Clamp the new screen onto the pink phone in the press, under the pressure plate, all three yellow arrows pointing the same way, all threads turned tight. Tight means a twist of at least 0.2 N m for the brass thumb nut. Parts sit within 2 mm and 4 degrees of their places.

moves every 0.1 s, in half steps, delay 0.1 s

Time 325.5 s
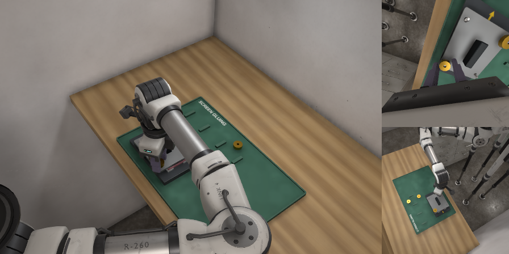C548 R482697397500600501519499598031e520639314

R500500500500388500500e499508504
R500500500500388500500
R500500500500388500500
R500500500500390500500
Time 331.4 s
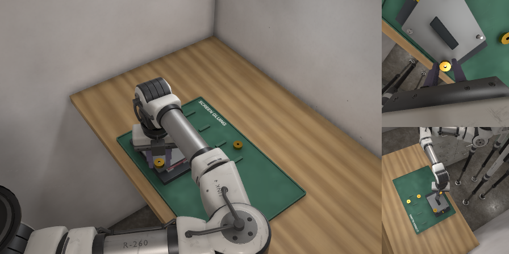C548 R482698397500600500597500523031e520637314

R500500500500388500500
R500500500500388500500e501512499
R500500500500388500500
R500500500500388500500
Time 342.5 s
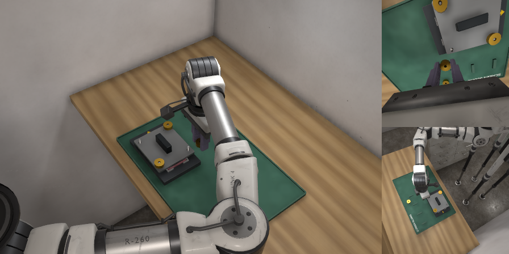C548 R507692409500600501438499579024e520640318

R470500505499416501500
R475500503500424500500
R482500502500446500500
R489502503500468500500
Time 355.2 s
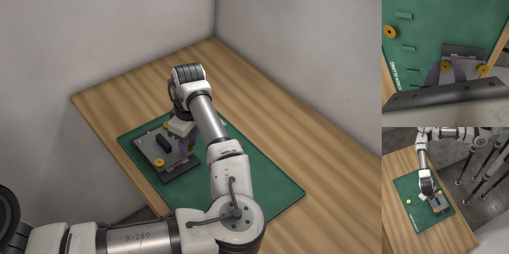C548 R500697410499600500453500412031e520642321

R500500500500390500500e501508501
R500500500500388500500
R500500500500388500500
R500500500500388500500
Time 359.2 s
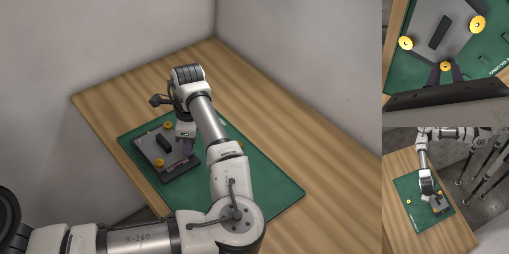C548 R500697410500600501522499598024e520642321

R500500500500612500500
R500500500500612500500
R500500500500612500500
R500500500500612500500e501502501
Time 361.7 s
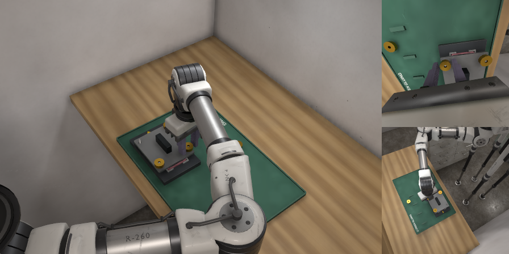C548 R500697410499600501428500431031e520642321

R500500500500404500500
R500500500500394500500
R500500500500388500500
R500500500500388500500e501506499
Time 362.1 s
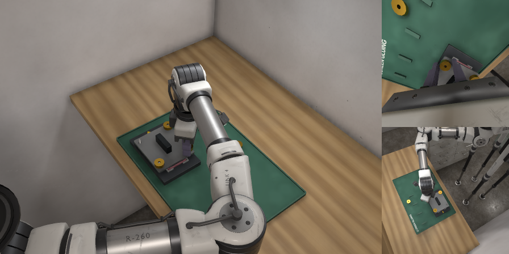C548 R500697410499600501492501400031e520642321

R500500500500388500500
R500500500500388500500
R500500500500388500500
R499500501500388500500
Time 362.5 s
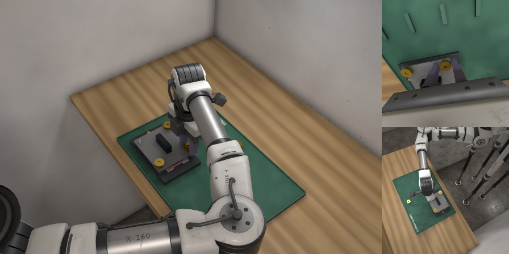C548 R500697410500600500569500427031e520643321

R499500501500388500500
R500500500500388500500e501504496
R501500499501388501500
R500500500501388501500
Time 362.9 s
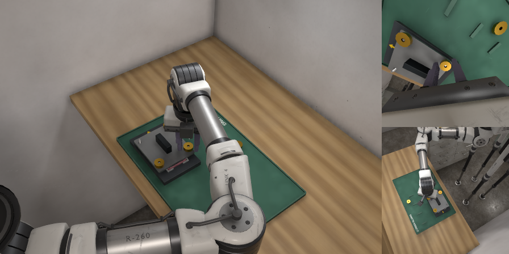C548 R500697410500600501600500502031e520642322

R500500500500388500500
R500500500500388500500
R500500500500388500500e503506500
R500500500500390500500
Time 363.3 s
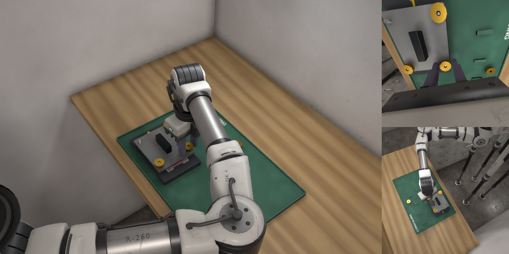C548 R500697410500600501566499576031e520642321

R500500500500390500500
R500500500500388500500
R500500500500388500500
R500500500500388500500e501504499
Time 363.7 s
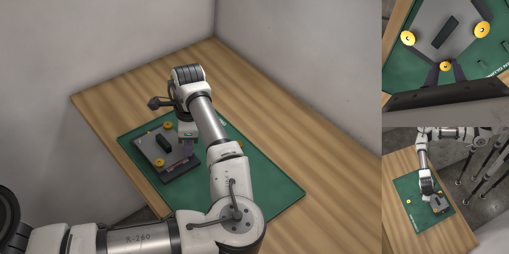C548 R500697410500600501489499599031e520643321

R500500500500388500500
R500500500500390500500
R500500500500398500500
R500500500500412500487
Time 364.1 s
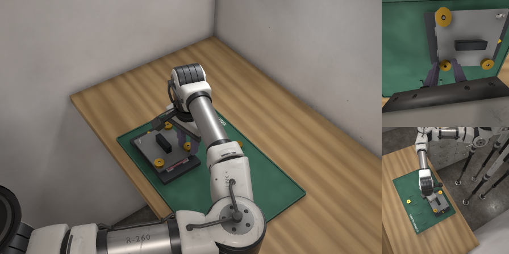C548 R500697410499600501420499560031e520643321

R501500501500444500500
R500500500500478500500
R500500500
hold
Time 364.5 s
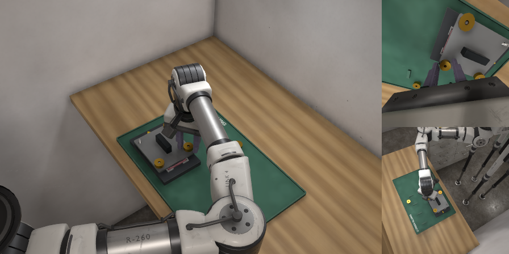C548 R500697410499600501404499529027e520643321

R500500500500500500500
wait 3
R500500500500536500500
R500500500500574500500e501504501
R500500500500598500500
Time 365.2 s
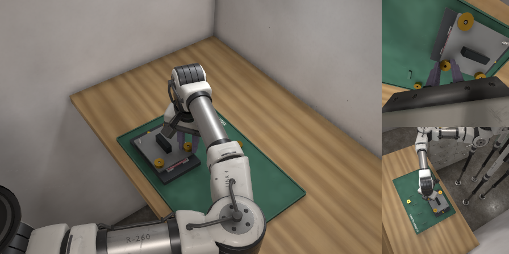C548 R500697410499600501408499539024e520643321

R500500500500606500500
R500500500500610500500
R500500500500612500500e501502501
R500500500500612500500
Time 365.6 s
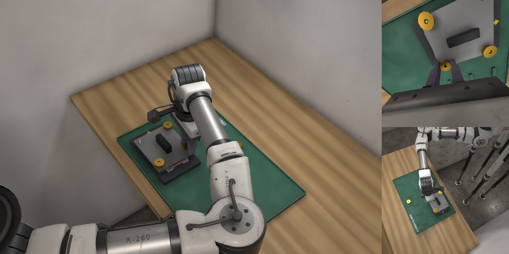C548 R500697410500600501460499592024e520643321

R500500500500612500500
R500500500500612500500
R500500500500612500500e501502501
R500500500500612500500
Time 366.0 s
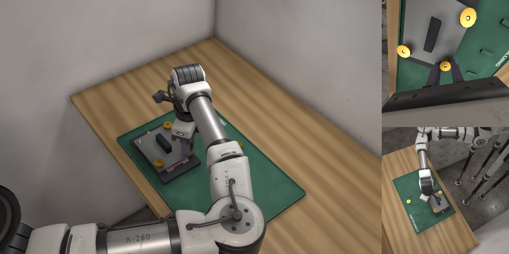C548 R500698410500600501541499591024e520642321

R500500500500612500500
R500500500500612500500
R500500500500612500500e501502501
R500500500500612500500
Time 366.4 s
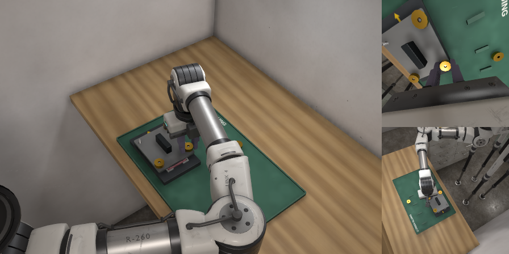C548 R500698410500600501595500531024e520642321

R500500500500612500500
R500500500500612500500
R500500500500612500500e501502499
R500500500500612500500
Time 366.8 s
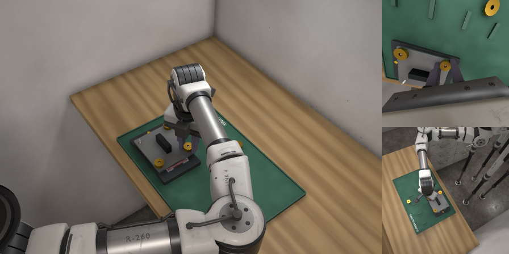C548 R500698410500600501587501451024e520642321

R500500500500612500500
R500500500500612500500
R500500500500612500500e501502501
R500500500500612500500
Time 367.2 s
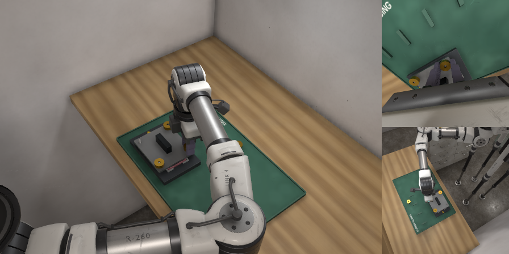C548 R500698410500600501522501402024e520642321

R500500500500612500500
R500500500500604500500
R500500500500588500510e501504499
R500500500500554500507
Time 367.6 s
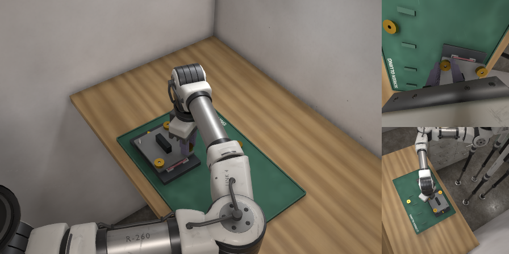C548 R500698410499600501444500417024e520642321

R500500500500522500500
hold
hold
R500500500500500500500
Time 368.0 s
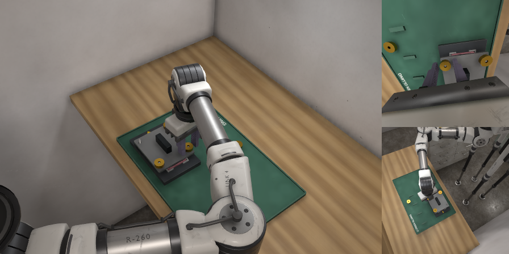C548 R500698410499600501426500433034e520643321

hold
hold
hold
R500500500500464500500
R500500500500426500500
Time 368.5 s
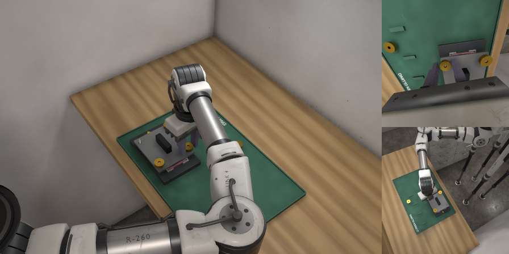C548 R500698410499600501427500431031e520643321

R500500500500402500500
R500500500500394500500
R500500500500390500500
R500500500500388500500e501504499
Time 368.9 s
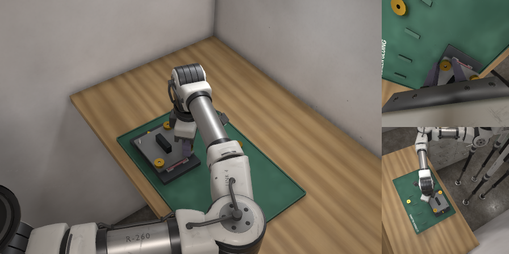C548 R500698410499600501492501400031e520642321

R500500500500388500500
R500500500500388500500
R500500500500388500500
R500500500500388500500
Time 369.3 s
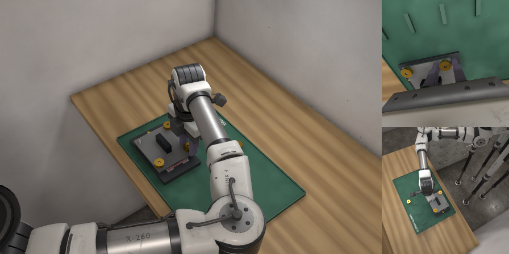C548 R500698410500600500568501427031e520642321

R500500500500388500500e501504499
R500500500500388500500
R500500500500388500500
R500500500500388500500
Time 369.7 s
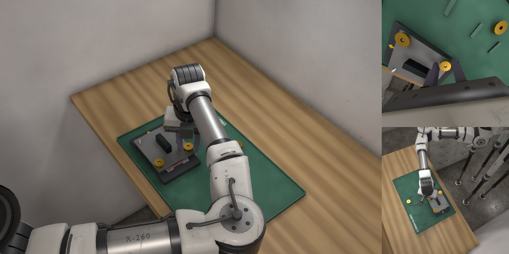C548 R500698410500600500600500502031e520643321

R500500500501388501500e501504499
R500500500500388500500
R500500500500388500500
R500500500500388500500
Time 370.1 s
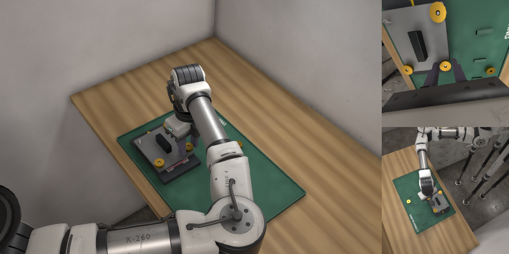C548 R500698410500600501566499575031e520643321

R500500500500388500500e503506500
R500500500500388500500
R500500500499388501500
R500500500500388500500
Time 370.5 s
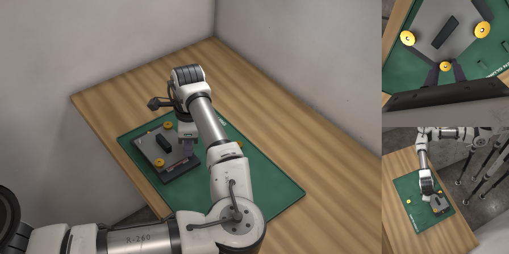C548 R500698410500600501489499599031e520643321

R500500500500388500500
R500500500500390500500
R500500500500398500500e500504503
R500500500500412500480
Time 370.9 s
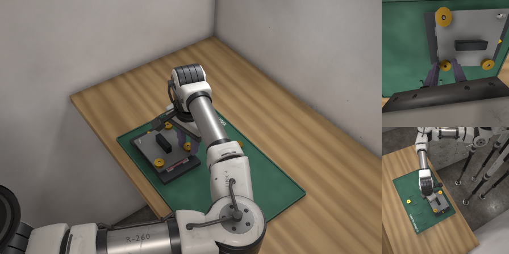C548 R500698410499600501420499560031e520643321

R500500500500446500500
R500500500500478500500
R500500500
hold
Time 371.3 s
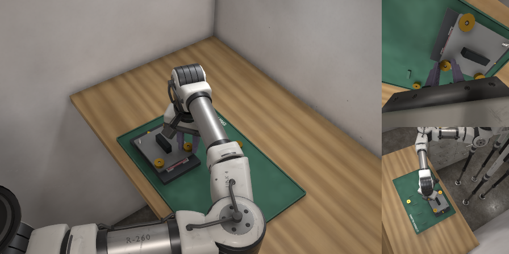C548 R500698410499600501404499529025e520643321

hold
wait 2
R500500500500528500500
R500500500500560500500
R500500500500586500500
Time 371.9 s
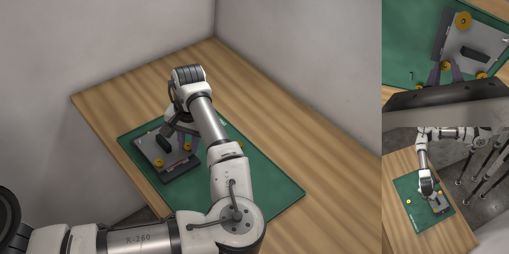C548 R500698410499600501410499543024e520643321

R500500500500602500500e501504501
R500500500500610500500
R500500500500612500500
R500500500500612500500
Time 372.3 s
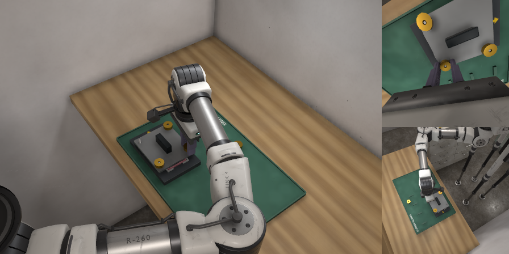C548 R500698410499600501463499593024e520643321

R500500500500612500500e501502501
R500500500500612500500
R500500500500612500500
R500500500500612500500
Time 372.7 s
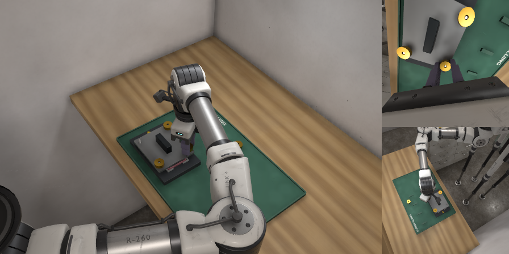C548 R500698410500600501544499590024e520643321

R500500500500612500500e501502501
R500500500500612500500
R500500500500612500500
R500500500500612500500
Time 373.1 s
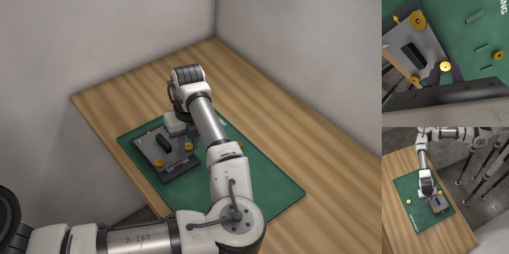C548 R500698410500600501596500528024e520643321

R500500500500612500500e501502501
R500500500500612500500
R500500500500610500500
R500500500500594500500
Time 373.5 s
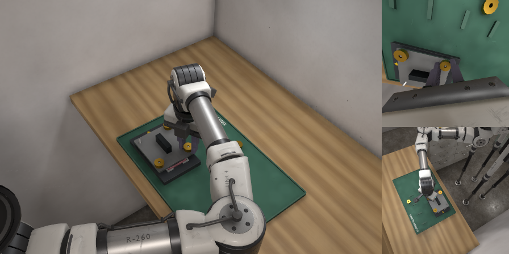C548 R500698410500600501585500448024e520643321

R500500500500578500500
R500500500500572500500
R500500500500570500500e501506499
R500500500500570500500
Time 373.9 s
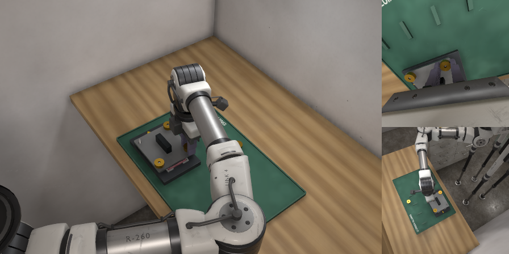C548 R500698410500600501542501409024e520642321

R500500500500570500500
R500500500500570500500
R500500500500568500500
R500500500500492500500
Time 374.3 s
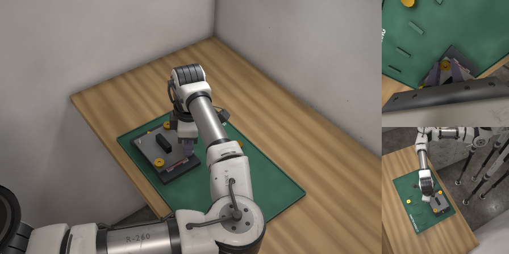C548 R500698410500600501492501400025e520643321

hold
hold
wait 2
R500500500500498500510
R500500500500498500508
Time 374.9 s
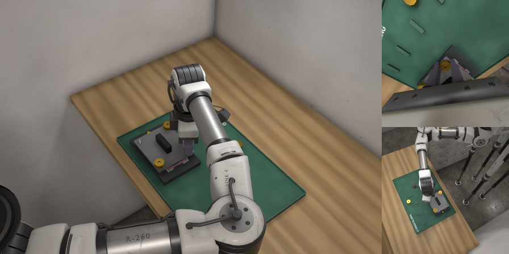C548 R500698410500600501502501400024e520642321

R500500500500500500500
hold
hold
R500492500
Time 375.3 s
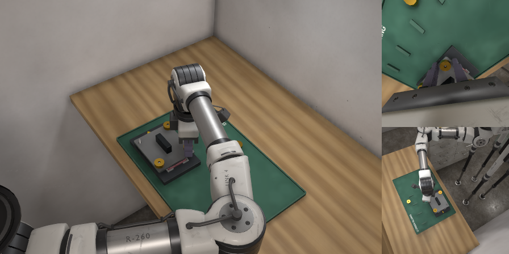C548 R500698410500600501502501400032e520642321

R500480500500498500503
R504466501500492500500
R511456503500480500500
R524464507500458500500
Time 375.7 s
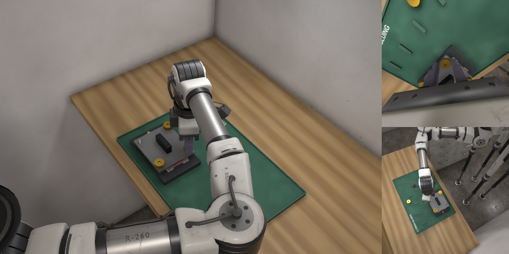C548 R501694410500600501505501400032e520640321

R537482510500438500500
R546496513500424500500
R548500513500416500500e499510510
R550500512500414500500
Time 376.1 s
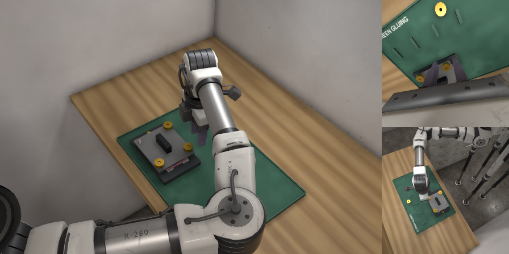C548 R508689412500600501545501411035e519638322

R550500512500414500500
R551500513500412500500
R550500512500412500500
R548502513501412499500
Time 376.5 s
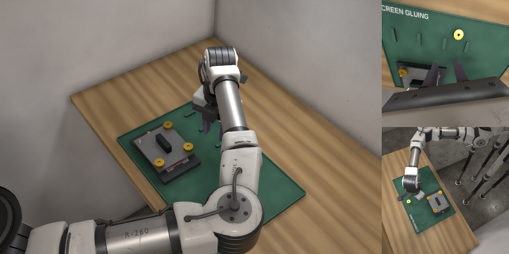C548 R519689415499600500590501456035e519639325

R548504513501414499500
R547514512500418500500
R544528512500424500500
R531542508500444500500
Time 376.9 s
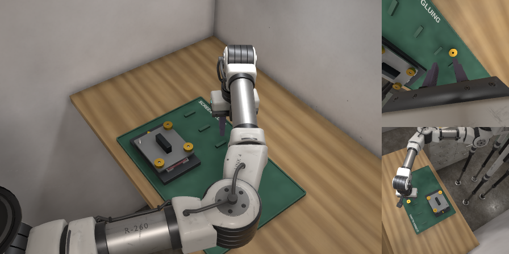C548 R529690417500600501598500517035e518640328

R518548504500466500500
R510538501501484499500
R503522500
R500508500
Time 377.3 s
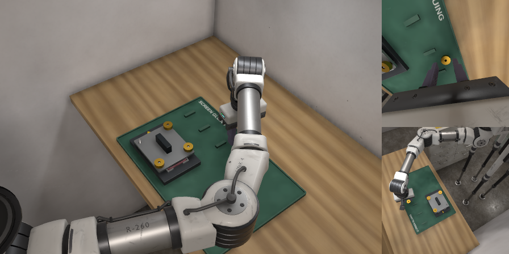C548 R534699419500600501589500545035e518644329

R500502500500500500500
hold
hold
R500508500
R499516501
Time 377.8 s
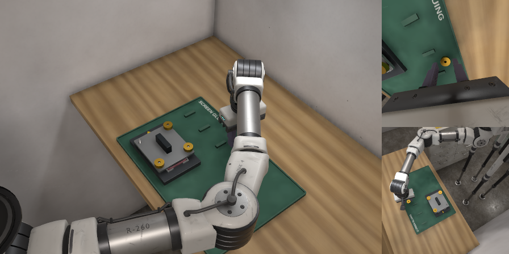C548 R534700419500600501589500546035e518645329

R500522500
R500520500
R500514500
R500508500
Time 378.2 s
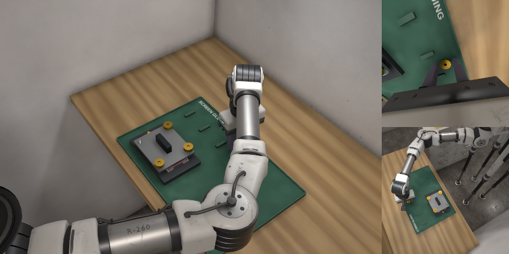C548 R534704419500600501589500545035e518646329

hold
hold
R500500500500500500484
hold
hold
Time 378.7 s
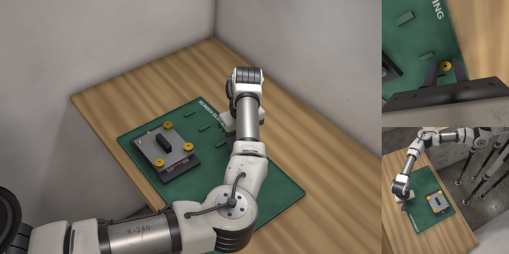C548 R534705419500600501589500545035e518647329

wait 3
R500500500500500500494
hold
hold
R499490501
R497478500500498500500
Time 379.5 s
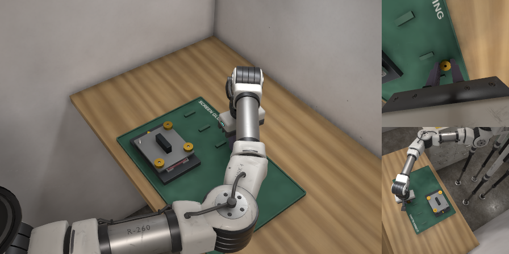C548 R534705419500600501589500545024e518647329

R486456500500484500500
R473438499499466501500
R455436498499444501500
R438448499500426500500
